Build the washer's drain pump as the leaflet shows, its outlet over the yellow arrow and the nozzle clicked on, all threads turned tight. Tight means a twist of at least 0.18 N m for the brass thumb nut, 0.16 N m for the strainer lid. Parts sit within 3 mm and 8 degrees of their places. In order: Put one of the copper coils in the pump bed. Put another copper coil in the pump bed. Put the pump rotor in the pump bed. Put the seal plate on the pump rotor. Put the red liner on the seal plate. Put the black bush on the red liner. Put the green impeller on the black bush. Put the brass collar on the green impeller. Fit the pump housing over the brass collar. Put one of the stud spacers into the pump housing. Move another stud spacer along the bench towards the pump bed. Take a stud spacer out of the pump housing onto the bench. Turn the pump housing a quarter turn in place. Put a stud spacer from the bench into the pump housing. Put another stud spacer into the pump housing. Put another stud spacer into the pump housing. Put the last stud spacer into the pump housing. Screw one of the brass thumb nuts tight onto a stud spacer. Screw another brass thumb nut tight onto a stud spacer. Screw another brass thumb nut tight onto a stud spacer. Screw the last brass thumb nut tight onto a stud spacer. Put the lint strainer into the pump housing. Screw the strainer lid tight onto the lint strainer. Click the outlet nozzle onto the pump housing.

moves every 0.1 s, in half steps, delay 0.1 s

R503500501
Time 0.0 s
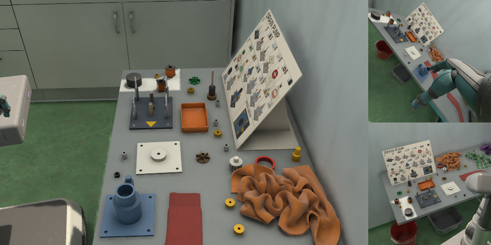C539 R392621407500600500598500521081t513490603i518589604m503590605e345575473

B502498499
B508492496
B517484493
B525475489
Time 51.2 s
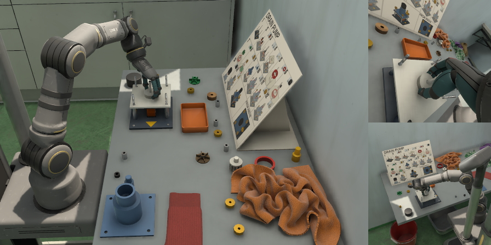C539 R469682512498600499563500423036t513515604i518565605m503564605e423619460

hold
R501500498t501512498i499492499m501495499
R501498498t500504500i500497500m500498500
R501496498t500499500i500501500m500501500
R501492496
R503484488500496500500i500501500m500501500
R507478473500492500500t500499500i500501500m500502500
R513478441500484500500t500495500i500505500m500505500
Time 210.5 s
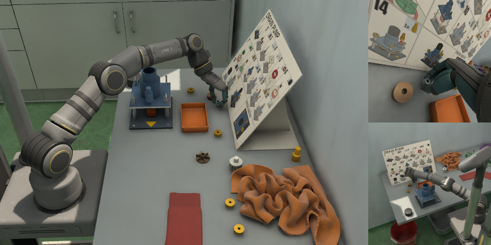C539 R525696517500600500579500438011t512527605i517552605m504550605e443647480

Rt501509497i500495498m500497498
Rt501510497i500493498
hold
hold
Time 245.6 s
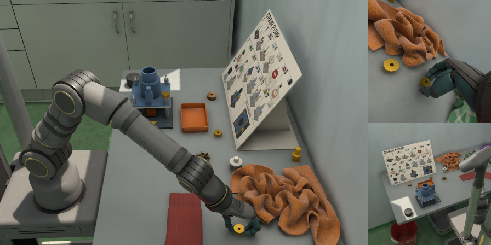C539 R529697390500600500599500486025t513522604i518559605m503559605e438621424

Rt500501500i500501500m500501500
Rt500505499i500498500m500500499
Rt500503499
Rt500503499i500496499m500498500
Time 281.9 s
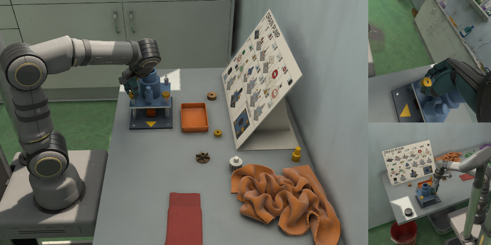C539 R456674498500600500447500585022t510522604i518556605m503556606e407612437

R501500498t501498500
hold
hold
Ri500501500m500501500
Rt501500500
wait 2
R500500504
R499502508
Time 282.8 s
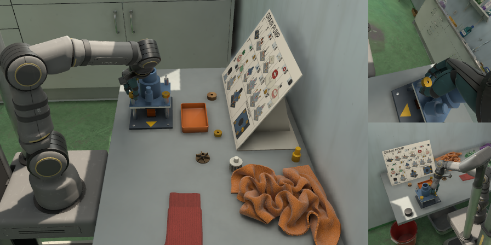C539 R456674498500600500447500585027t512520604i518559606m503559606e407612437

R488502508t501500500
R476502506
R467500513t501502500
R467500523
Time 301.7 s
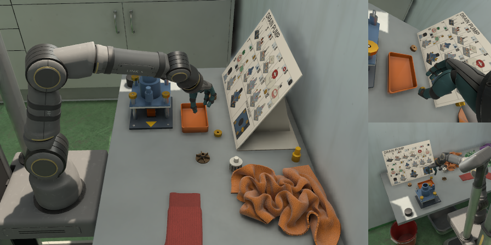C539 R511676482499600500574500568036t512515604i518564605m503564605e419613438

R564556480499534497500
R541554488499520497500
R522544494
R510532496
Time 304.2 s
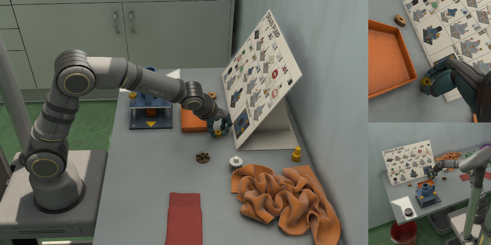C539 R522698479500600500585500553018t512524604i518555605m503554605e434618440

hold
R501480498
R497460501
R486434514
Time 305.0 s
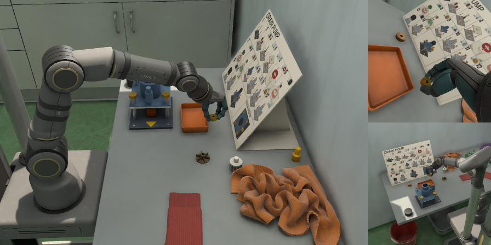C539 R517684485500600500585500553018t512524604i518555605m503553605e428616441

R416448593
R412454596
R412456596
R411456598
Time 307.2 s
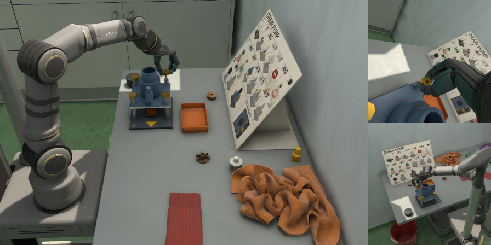C539 R481670525501600500585499553018t512524604i518555605m503553605e415613445

R501514498
R501516498
R503514499502506501500
R503510499500534500500
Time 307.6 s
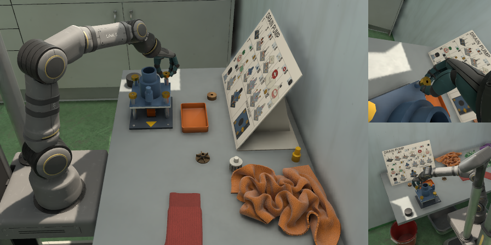C539 R481673525501600501585499553018t512524604i518555605m503553605e415613445

R503504499500566500500
R503500499500592500500
R504500500500602500500
R505500498500604500500
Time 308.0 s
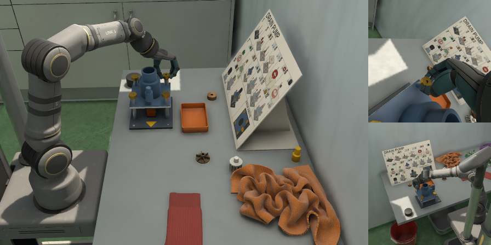C539 R481674525500600500597500526018t512523604i518555605m503553605e417614449

R505500498500604500500
R505500498500606500500
R505500498500600500500t502508499i500495499m500499500
R505500498500572500500t501503500i500499500
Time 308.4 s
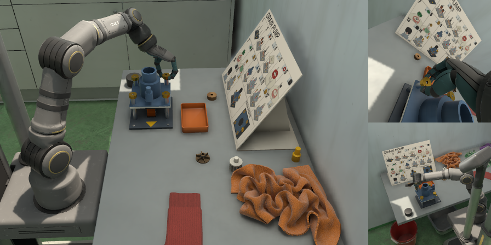C539 R481674525500600500594500466018t511522604i518554605m503552605e423619460

R503500497t501500500i500501500m500501500
Rt501500500i500502500m500502500
Rt502499500i500503500m500503500
Rt502499499i500504500m500503500
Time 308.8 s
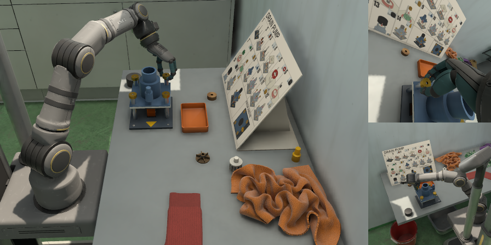C539 R482674525501600500579500439021t510520605i518554605m503553605e426624468

hold
hold
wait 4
R500500494
R503500493
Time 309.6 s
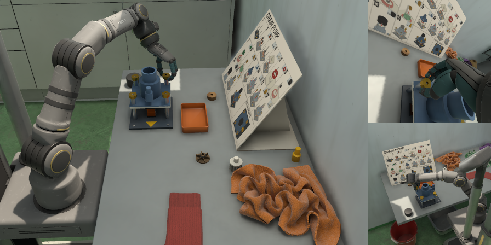C539 R482674525500600500579500439026t511518604i518558605m503556605e426624468

R514500497t500501501
R527500502
R538500498
R542502487t502505500
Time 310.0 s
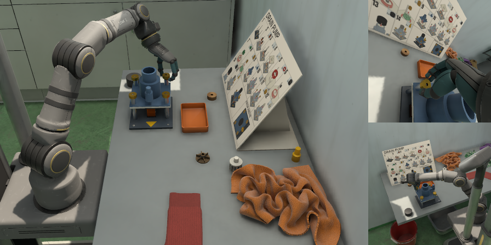C539 R483674525500600500579500439029t510515605i518558605m503556605e427625468

R538502470t502508499
R529502460t501512498
R511500455t497513498
R492500460t493511498
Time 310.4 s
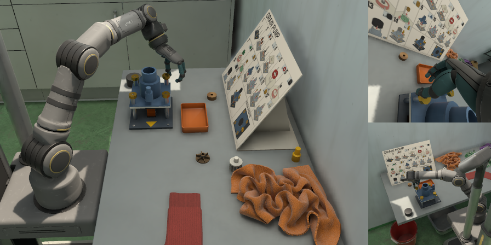C539 R489674523500600501579500439030t518514605i518558605m503556605e428625467

R473500476t493505499
R462500492t498499500m500502500
R461500510t501496501
R465498523
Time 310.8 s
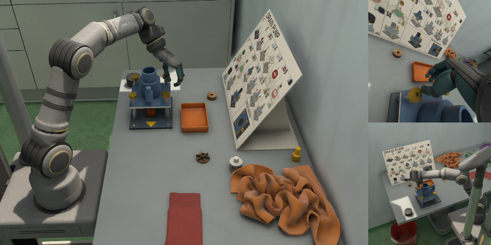C539 R486674518500600500579500439021t511524603i518558605m503556605e426622463

R478500534
R492500538t502497501
R513500533t504496501
R530500523t506497501
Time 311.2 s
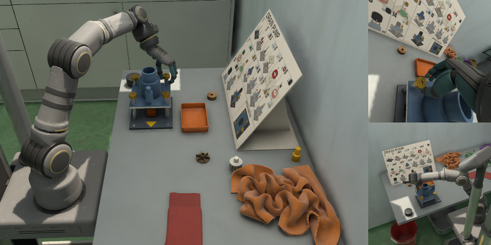C539 R482674522500600500579500439024t508521604i518558605m503558605e425623465

R541500505t507500500
R546500488t506503500
R540500471t504507500
R529498460t501509499
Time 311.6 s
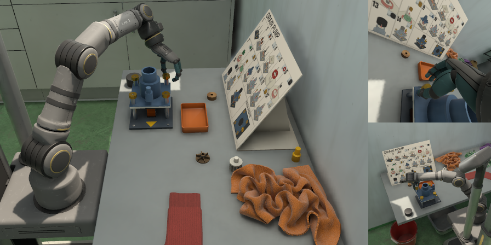C539 R486674525500600500579500439033t515512605i518558605m503558605e428626469

R509498456t498510499
R491498462t495508499
R475500475t494504499
R464500492t496500500
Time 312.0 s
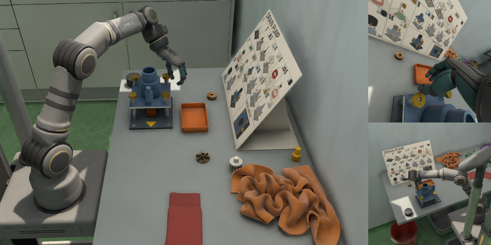C539 R489674519500600500579500439023t516522604i518558605m503558605e427623464

R461500510t498497500
R465500523
R478500534t500494501
R493500538t501493501
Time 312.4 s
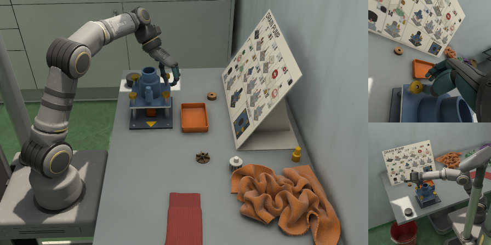C539 R483674519501600500579500439020t511525603i518558605m503558605e425621463

R513500533t503493501
R529500524t506496501
R539500505t507499501
R544500487t506503500
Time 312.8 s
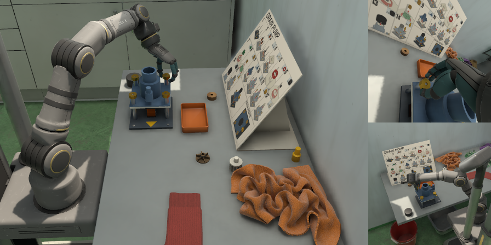C539 R483675525500600500579500439030t509515605i518558605m503558605e426625468

R540500471t504506500
R531500461500502500500t501509499
R513498458t498511499
R491498462t495510499
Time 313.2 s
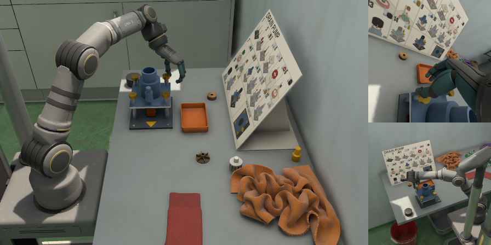C539 R489675522500600500579500439031t520514605i518558605m503558605e428625467

R474498474t493506499
R464500492t495501500
R464500509t498498500
R467500523t499497500
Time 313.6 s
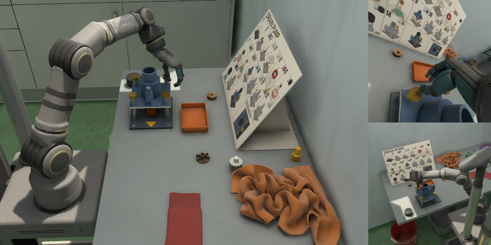C539 R486675518500600500579500438022t513523604i518558605m503558605e426622463

R478500534t500494501
R488500541t502492501
R496500533t504493501
R496500520t506496501
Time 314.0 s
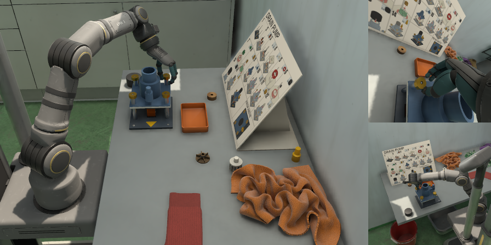C539 R482675522500600500579500438024t508521604i518558605m503558605e425623465

R497500507t505499501
Rt501502500
Rt499503500m501501500
hold
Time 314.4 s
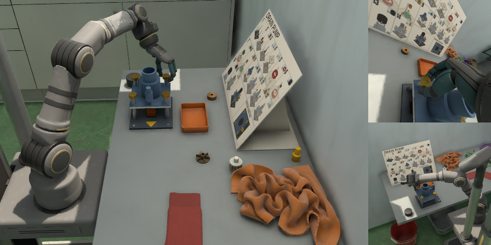C539 R481675525500600500579500438027t513519605i518558605m503558605e426624468

hold
R504500495
R509500493
R520500497
R532498502
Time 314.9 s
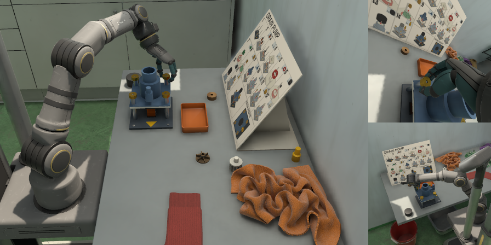C539 R482675525500600500579500438027t513519605i518558605m504559605e426624467

R542500497
R546500486t502505499
R540500471t502509498
R530500458t500512498
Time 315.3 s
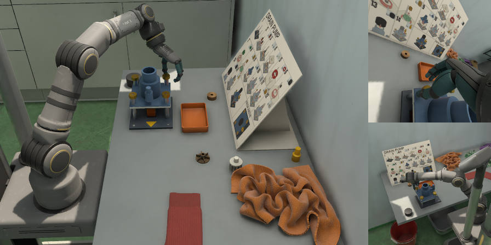C539 R487675525500600500579500439034t515512605i518558605m504559605e428626469

R508498454t497512498
R488498459t495508499
R471498476t497501500
R462500492t499497501
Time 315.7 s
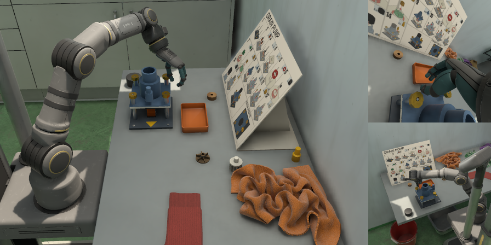C539 R489675518500600500579500438021t513525603i518558605m504559605e427623464

R461500510t500496501
R465500523t500497501
R478500534t500497500
R491500539
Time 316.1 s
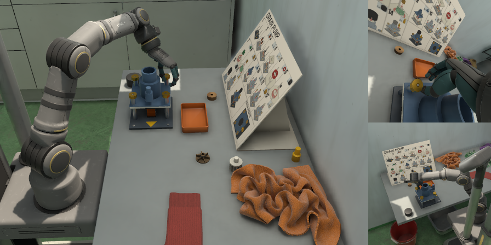C539 R482675519500600500579500438023t511523604i518558605m504559605e425621463

R497500533t503496500
R500500522t505498501
R499498508
R499498502
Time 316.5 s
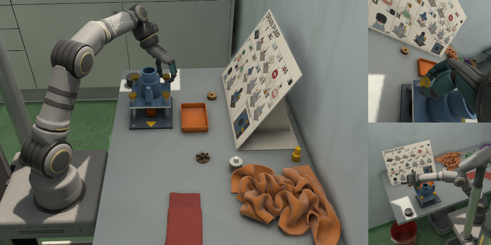C539 R481675525500600500579500438027t513518605i518558605m504559605e426624467

Rt500501500
Rt499501500
hold
hold
R503498499500456500500
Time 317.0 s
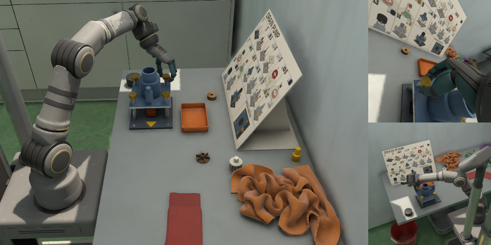C539 R481675525500600500579500438026t513520605i518558605m504559605e426624468

R503498499500412500500
R501496498500378500500
R498496499500370500500
R498496499500368500500
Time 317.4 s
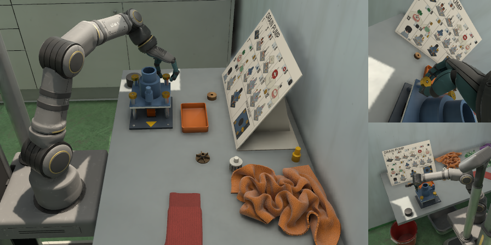C539 R481675525500600500598500482026t513519605i518558605m504559605e422619459

R498496499502374501500t500504500i500498500m500498500
R501496498503406499500t500506500i500495500m500496500
R503496499503444499500t500506500i500499500m500496500
R501498498501474498500t500502500i500501500m500496500
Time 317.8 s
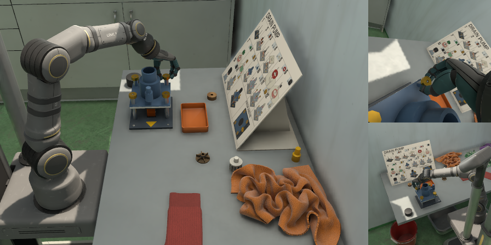C539 R481675525500600500589500547021t513523605i518557606m504556605e416614447

R501498498500492500500t500503499i500498499m499500500
R501500498499536502500t500513496i500491498m500498499
R503500499499580502500t501521493i499486496m500495498
R504500500500616500500m500493497
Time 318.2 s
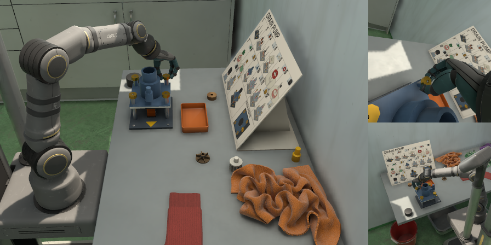C539 R481675525499600500590501544019t513525605i518556605m503556605e416614446

R507498498501630498500t502520493i499486496
R508498497501634498500t502522491i499485495m500492497
R507498494501628498500t503526489i499484494m501492497
R505498493499596497500
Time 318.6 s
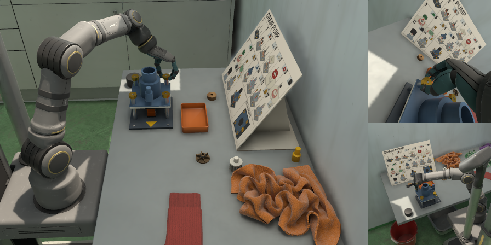C539 R481675526499600500596501472017t513524605i518554605m503554605e422618457

R504498495499558497500t502521492i499489496m500495498
R504498495498528499500t500507498i500496499m500498499
R504498495500508500500t500499500i500501500m500501500
R503498497500464500500i500502500m500502500
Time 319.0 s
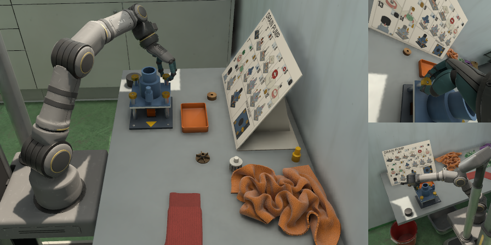C539 R481675526500600500580499441019t513522605i518554605m503554604e426624467

R501498498502418501500t501500500i500503500m500503500
R499500497501384503500t500500499i500503500m500503500
R497500497499370502500i500501500m500501500
R497500497500364500500
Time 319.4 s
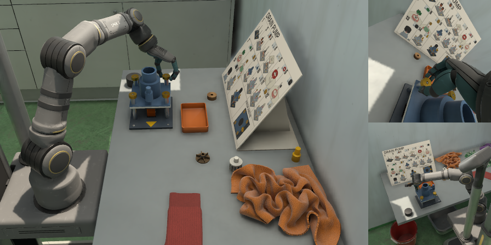C539 R482675525500600500598500480025t514520605i518557605m503557604e423619459

R496498499503370499500t499504500m500499501
R499496497503404499500i500497501m500497501
R501496498503442497500t500504500i500502500m500496500
R501496498503470499500t500501500i500500499m500499500
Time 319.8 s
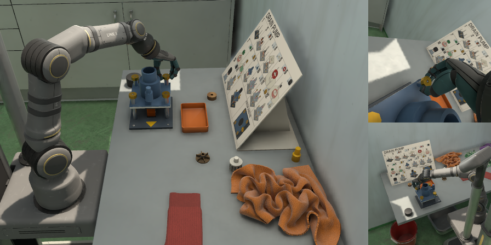C539 R481675525500600499589501545021t512522604i518557606m503556605e417614447

R501498498502490501500t501510498i500493498m500498499
R501500498499534502500t502518494i500488497m500496498
R502500501499580502500t501515495i500490498
R504498501500616500500t502517494i499489497m500495498
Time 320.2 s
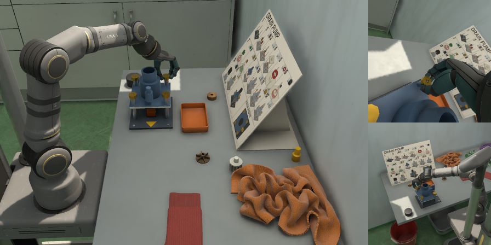C539 R481675525499600500590501544017t512525604i518556605m503554605e416614446

R506498500501630498500t503518493i499487496m501494497
R507498498500634496500t504521492i499486495m501493497
R505498498499630497500t505524490i499485495
R505498498499596497500t506525490i499487495m500494498
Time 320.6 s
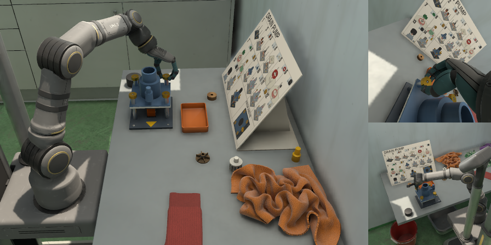C539 R481675525499600500596501473017t510524604i518554604m504553604e422618457

R505498498499558497500t505519494i499490497m500496499
R506498496501528498500t502507498i499497499m500498499
R506498496500508500500t500499500i500501500m500500499
R503498497500466500500t500499500i500501500m500501500
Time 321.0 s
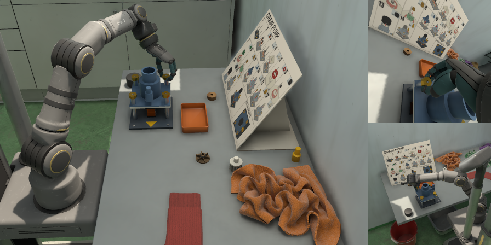C539 R481675525500600500581500441018t510523604i518554604m503554604e426624467

R503498499500420500500t501499500i500502500m500502500
R499498497500386500500i500502500m500502500
R497498497500370500500i501500500
R497500497500366500500i500499500
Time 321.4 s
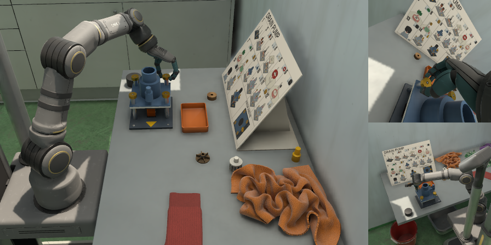C539 R482675525500600500598500481023t511520604i518556604m503556604e423619459

R497498497501372498500t502501500i499500501m500499501
R499498497503406499500i499498501m500497501
R501496498503444499500i499502500
R500498500502472501500t501505499i500497499m500500499
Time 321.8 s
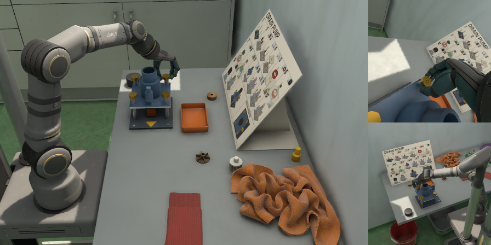C539 R481675525500600500589500546022t512521604i518557606m503554605e417614447

R500498500500492500500t501515496i500490497m500497498
R500500500500534500500t502523492i499484495m500494497
R502500501500580500500t501517495i499488497m500495499
R504498500500616500500t502516495i499487496
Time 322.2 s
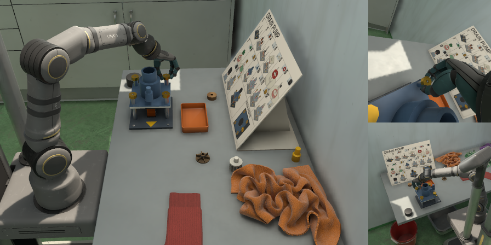C539 R481675525500600500590500544017t512525604i518556605m503554604e416614446

R504498500501632498500t504518494i500486496m501494498
R505498498501636498500t505521492i499485495m501493497
R505498498499630497500t506524491i499484494
R505498498499596497500
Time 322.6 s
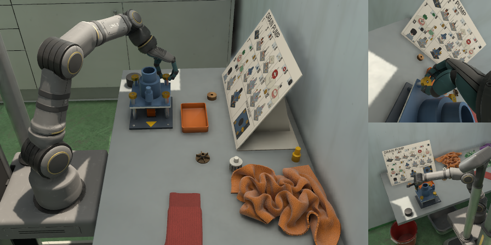C539 R481675525499600500596501472017t510524604i518555605m503553604e422618457

R503498497499558497500t505519494i499488496m500495498
R504498495501528498500t502507498i500496499m500498499
R504498495500516500500t501500500i500501500m500501500
R504498495500510500500t501499500i500502500m500501500
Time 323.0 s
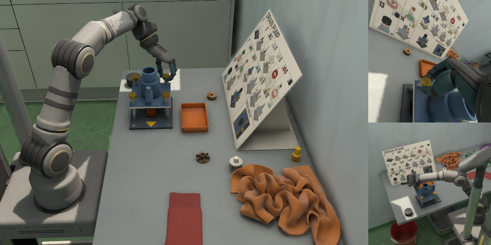C539 R481675525500600500581500441018t509523604i518554605m503553604e426624466

Rt502499500i500503500m500502500
Rm500503500
Rm500502500
hold
hold
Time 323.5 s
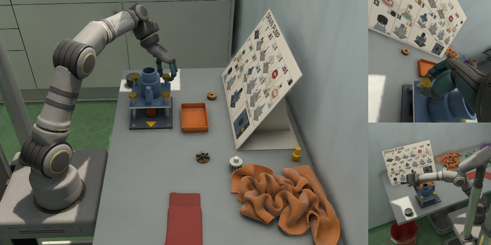C539 R482675525500600500579500439024t509520604i518557605m503556604e427625467

R500500500500458500500
R500500500500414500500
R498498499500380500500t502502499
R499498497500368500500
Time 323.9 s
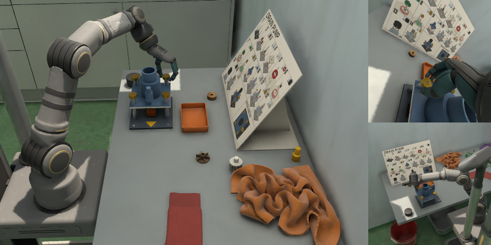C539 R482675525500600500593500463024t511520604i518557605m503556604e425621463

R496498499500366500500t500502499
R497498497500372500500t501499501i500499501m500499501
R499496497503406499500i500497501m500497501
R503496499503444499500t501498501i500498500m500496501
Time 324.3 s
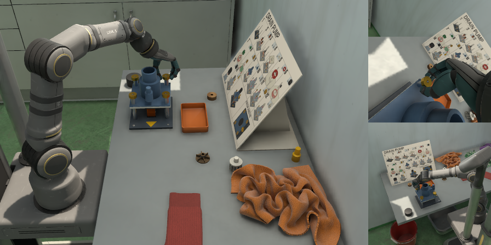C539 R481675525499600499593501537024t512520604i518558606m503556605e418614449

R503498499503474499500t501503500i500497499m500500499
R500498500500492500500t501512497i499492497m500498498
R499500497499534502500t502521494i499487496m501495497
R501500498499580502500t502521493i499486495m501493497
